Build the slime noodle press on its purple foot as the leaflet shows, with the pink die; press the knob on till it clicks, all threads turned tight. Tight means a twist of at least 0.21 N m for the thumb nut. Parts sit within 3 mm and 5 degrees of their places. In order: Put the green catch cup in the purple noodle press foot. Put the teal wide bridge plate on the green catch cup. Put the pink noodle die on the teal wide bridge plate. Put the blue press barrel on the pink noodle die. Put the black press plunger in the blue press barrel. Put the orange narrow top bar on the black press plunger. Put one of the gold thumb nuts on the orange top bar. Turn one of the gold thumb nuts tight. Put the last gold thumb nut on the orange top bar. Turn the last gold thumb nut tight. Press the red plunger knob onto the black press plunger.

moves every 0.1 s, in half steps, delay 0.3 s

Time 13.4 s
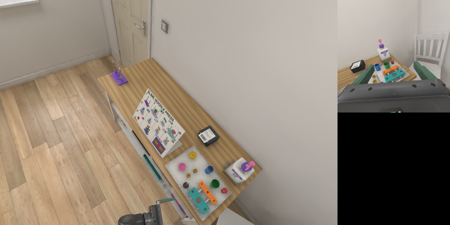C555 R534721263596517522520512403110e494637202

hold
R500496500
R500484500e500484500
R502468499e499466503
R502456499e500456500
R500448500e504456491
R500448500e505458490
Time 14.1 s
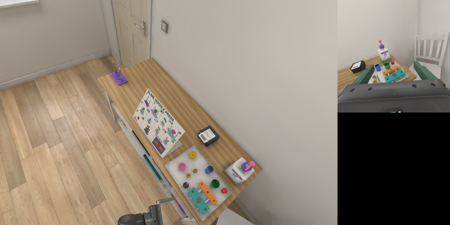C555 R534718263596517522520512403110e494634202

R500456500e501458497
R500460500e499458503
R500460500e499458503
R500458500e500458500
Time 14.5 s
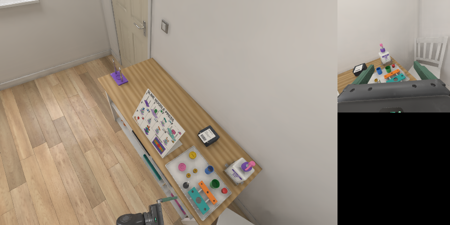C555 R534708263596517522520512403110e495626200

R500460500e498460501
R502462499e498460504
R502472499e493460516
R500486500e494476513
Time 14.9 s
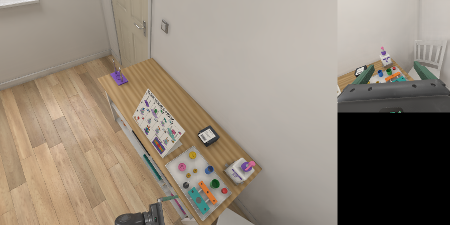C555 R534699263596517522520512403110e495617200

hold
hold
hold
hold
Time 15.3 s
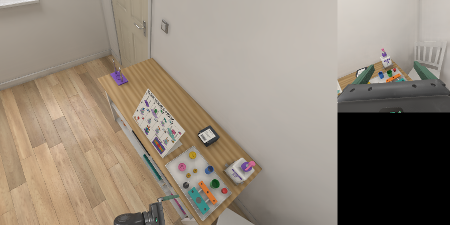C555 R534694263596517522520512403110e494610202

hold
B501502499
B503506497
B506511494
B509516491
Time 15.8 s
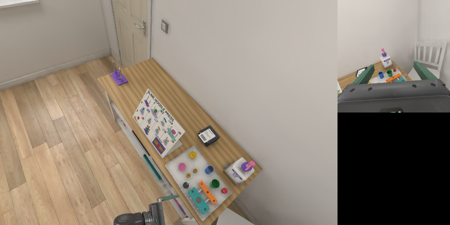C555 R534694263596517522520512403110e494610202

B512521488
B515526485
B518530483
B520534481
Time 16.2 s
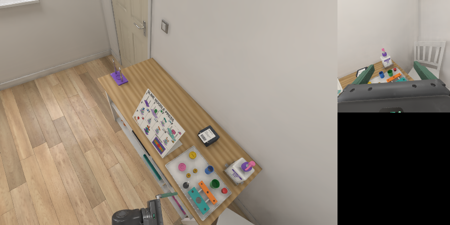C555 R530694266597517519517512402110e489610207

B522538478
B524542476
B527546474
B529549472
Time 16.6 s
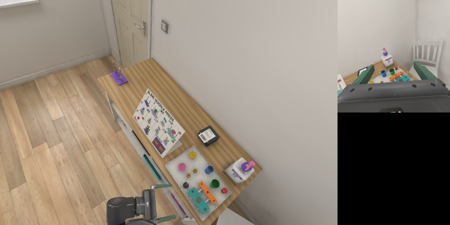C555 R524694275598517514512512401110e481610216

B531552470
B532555469
B534557467
B535559466
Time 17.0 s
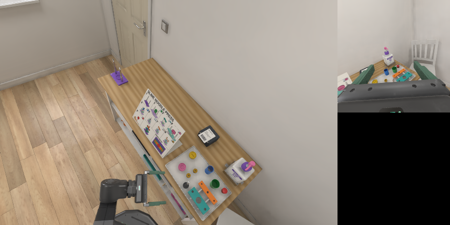C555 R513694290598517505503512401110e464610237

B536561465
B537562465
B537562465
B537563464
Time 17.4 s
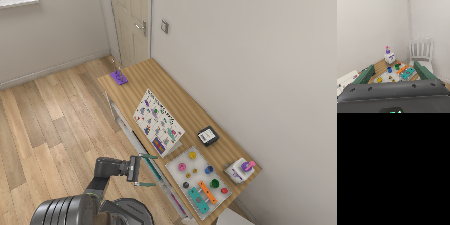C555 R503694309598517495493512401110e449610261

B538563464
B538563464
B537562464
B536561465
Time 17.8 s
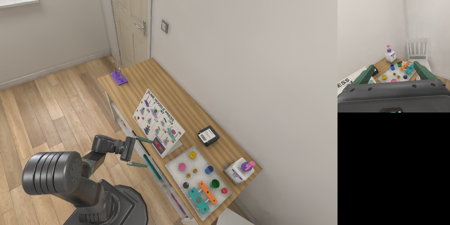C555 R495694329597517484482512402110e435610288

B535559466
B534558467
B533556468
B532553470
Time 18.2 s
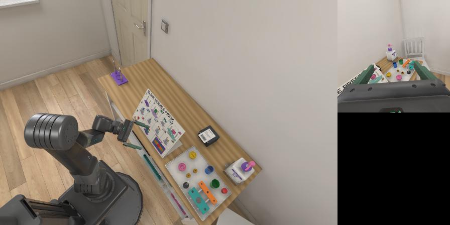C555 R489694348595517475473512405110e427610309

B530550471
B528547473
B525543475
B523540477
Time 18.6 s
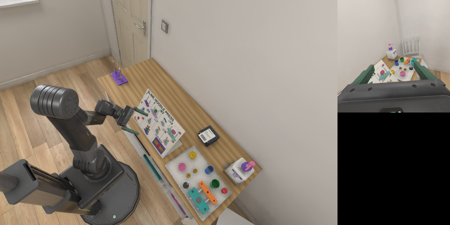C555 R486694367593517466464512408110e420610335

B521536480
B518532482
B515527485
B513522487
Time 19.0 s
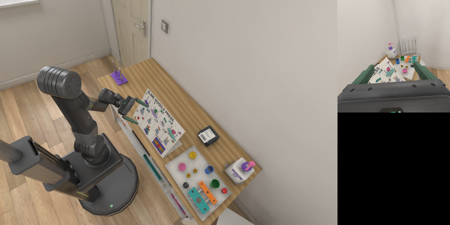C555 R484694382590517459457512411110e416610356

B510518490
B507513493
B505508495
R501500496
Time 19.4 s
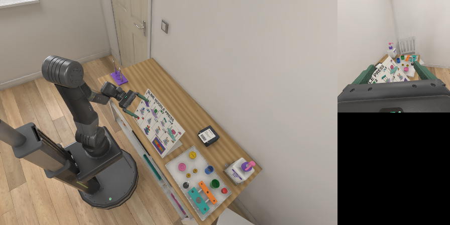C555 R484694391588517455453512413110e415610369

hold
hold
hold
hold
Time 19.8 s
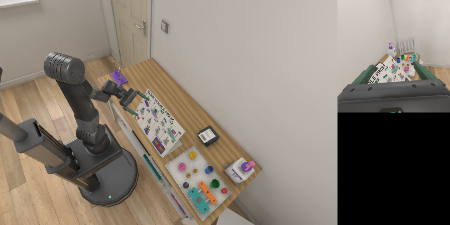C555 R484694394587517454452512413110e414610373

R514506483503500505497
R528514465505500512491
R543526445509498524500
R553534433512498535486
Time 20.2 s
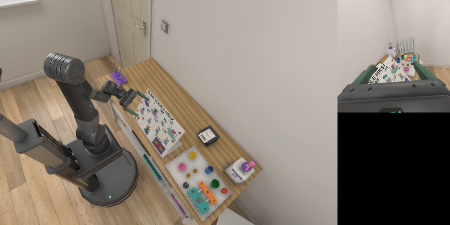C555 R485695392587518454452512413110e414610372

R557538428514498542500
R558540431516500547496
R557538435515500549500
R559538435514500549495
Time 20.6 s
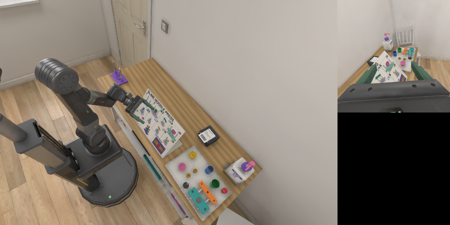C555 R494701380582538456450508414096e412609362

R566542433512500546500
R573546431511500544497
R577546431507498536500
R582546430503498528497
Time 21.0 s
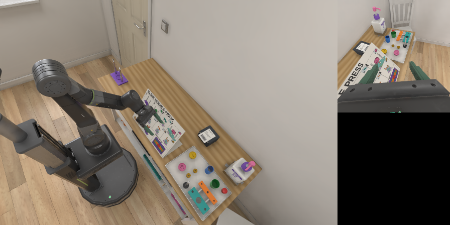C555 R507709365562569462449498414087e408609360

R586546431501498517500
R589548432500496506500
R591548435498496499500
R591548439499496496497
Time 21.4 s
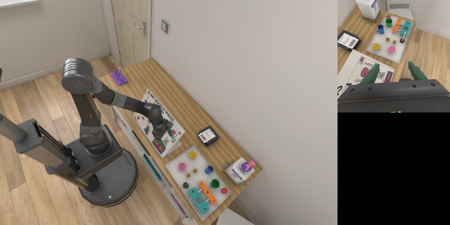C555 R527721348542584466451490413081e434612366

R595550443499494491500
R596550443498492487500
R599552448501492484500
R600552453503492484500
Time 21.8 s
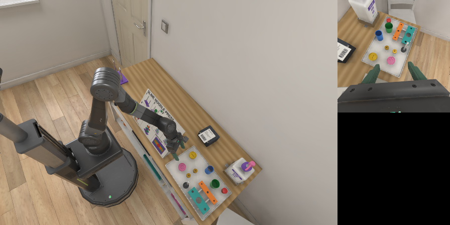C555 R545730336544584468454490412078e451617364

R599552454502492486500
R597552454502494488500
R593550455504494493500
R588544457503494497500
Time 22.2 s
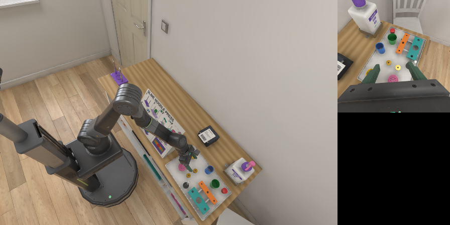C555 R569744323555579472459496409078e476631353

R579540463503496499500
R570538466503498503500
R564536472503496505500
R551532479503496505500
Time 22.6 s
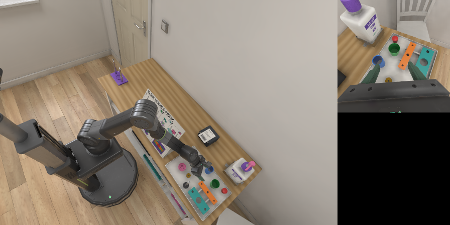C555 R586753314558578475462499408078e488642349

R537524483
R520510492501500503500
hold
hold
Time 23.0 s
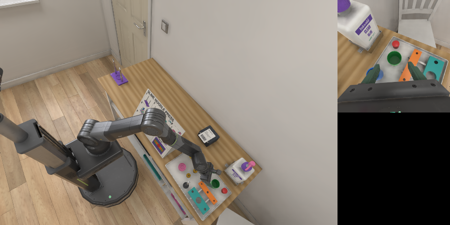C555 R598761308556580478464500407078e498655347

hold
hold
hold
R497496501
R496496501
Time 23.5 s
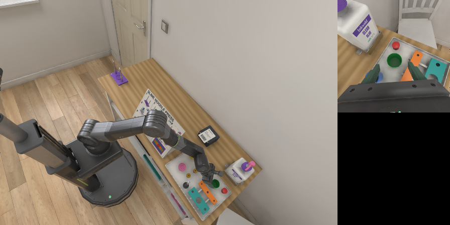C555 R600762307555581479464500407078e500658347

R496496501
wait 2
R508518496
R520538490
R528550486
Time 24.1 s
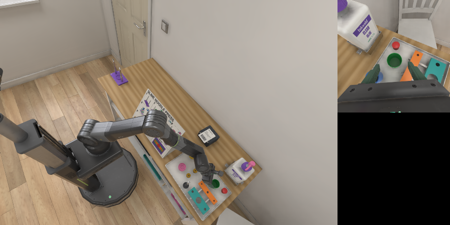C555 R600762307555581479464500407078e500658347

R530548487499500497500
R525538489
R518526491
R508512496
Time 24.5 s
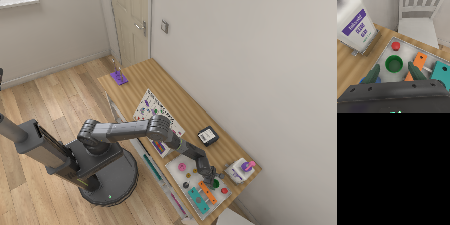C555 R605770305555581479464500407078e504665346

hold
hold
R498496499500500500472
hold
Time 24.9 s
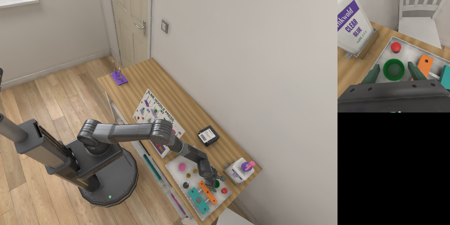C555 R609776304555580478464500407078e508673344

hold
R497498501
hold
hold
R497494501
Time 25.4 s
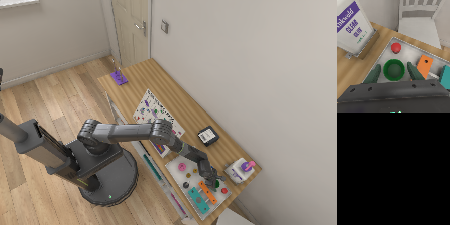C555 R609776303555581478464500407061e508673344

R497476501500500500494
R497456501
R496446501
R496450501
R498466499
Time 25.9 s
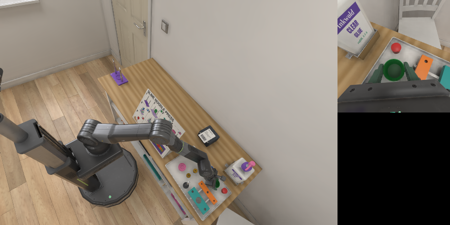C555 R609774304555581478464500407055e508672345

hold
hold
hold
R495472503
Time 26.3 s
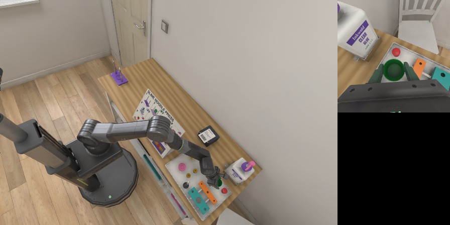C555 R608765304555581478464500407055e505666345

R489444507500498500500
R468418521499494502500
R446410537499490504500
R421418556498486506500
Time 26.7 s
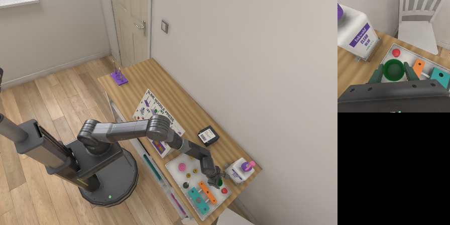C555 R608761304555580478464500407055e504665345

R400438568496482507500
R392448574493482508500
R389452575489484509500
R390454573485484508500
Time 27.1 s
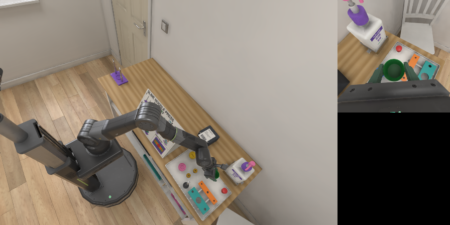C555 R592742315555582482474497403055e488642351

R388454573482484509500
R388452573482484511500
R388452573482484509500
R389456575487484508500
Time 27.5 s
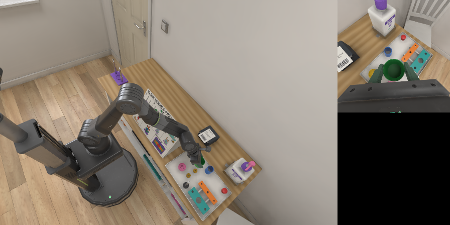C555 R571733329553583481485487402055e473629358

R390458578489482509500
R392462580491480510500
R392466585493480508500
R395472590496478507500
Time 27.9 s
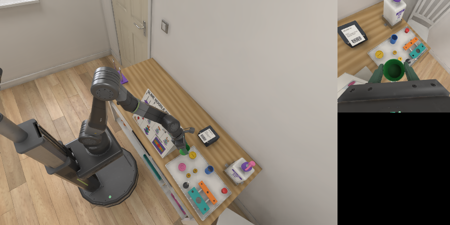C555 R548723345550584477498474403055e451617365

R396480594496478507500
R398486599498476506500
R401492602498476506500
R405500604501476504500
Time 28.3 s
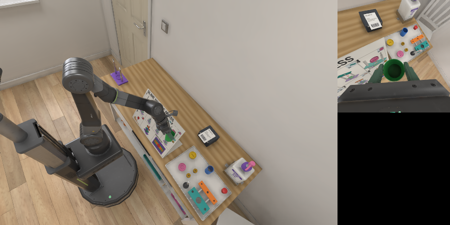C555 R522716367549585480517469406055e422610366

R408506607503478503500
R410514609506480502500
R411520612508480502500
R413524612511482504500
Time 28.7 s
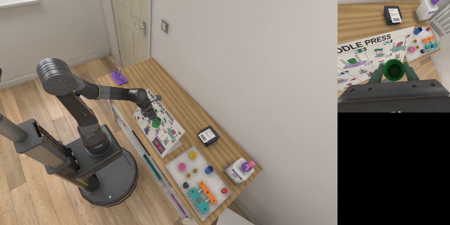C555 R501715389551585488533469411055e409609360

R415526613514484502500
R413528612514484502500
R413530612514486502500
R413532611513490504500
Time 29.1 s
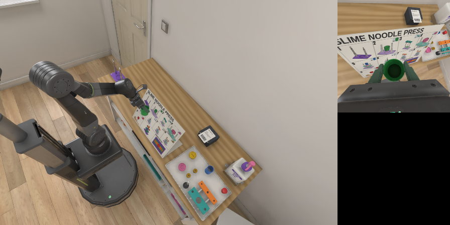C555 R485719410551586499543473414055e409609358

R412534610513492504500
R412534610515492507500
R412536610512494508500
R410536607510494509500
